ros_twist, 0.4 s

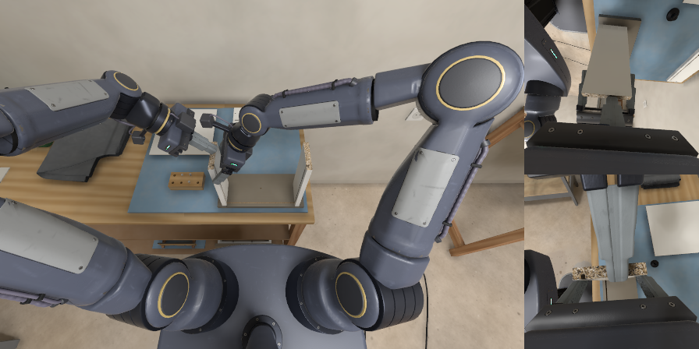R 372 121 221, 0 52 -86, 100 0 0, 90. L 381 132 286, 1 -65 -76, 100 0 1, 0. Base. Head 0 60. Camera 36 0 747, 50 0 -86, 0 -100 0

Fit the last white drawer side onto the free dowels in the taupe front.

right_twist: {linear: {x: -0.001, y: 0.000, z: -0.015}, angular: {x: 0.00, y: 0.00, z: 0.00}}
right_gripper: {position: 0.080}
left_twist: {linear: {x: -0.001, y: 0.000, z: -0.016}, angular: {x: 0.00, y: 0.00, z: 0.00}}
left_gripper: {position: 0.000}
cmd_vel: {linear: {x: 0.000, y: 0.000}, angular: {z: 0.000}}
head: {pan: 0.00, tilt: 0.00}
